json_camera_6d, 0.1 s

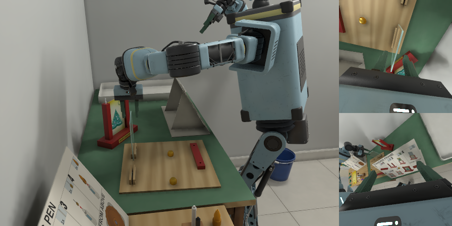R 188 -466 1629, -62 78 -9, -7 6 100, 110. L -160 5 1218, 1 90 44, -100 5 -8, 42. Base. Camera 652, -1 -93 -38
{"right": {"position": [0.188, -0.466, 1.629], "rotation": [-0.779, -0.627, -0.015, -0.070, 0.063, 0.996], "gripper": 0.110}, "left": {"position": [-0.160, 0.005, 1.218], "rotation": [0.095, 0.440, -0.893, -0.995, 0.051, -0.081], "gripper": 0.042}, "base": [0.000, 0.000, 0.000]}

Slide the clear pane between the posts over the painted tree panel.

{"right": {"position": [0.188, -0.466, 1.629], "rotation": [-0.778, -0.627, -0.015, -0.070, 0.062, 0.996], "gripper": 0.110}, "left": {"position": [-0.159, 0.009, 1.219], "rotation": [0.095, 0.441, -0.893, -0.995, 0.049, -0.081], "gripper": 0.042}, "base": [0.000, 0.000, 0.000]}
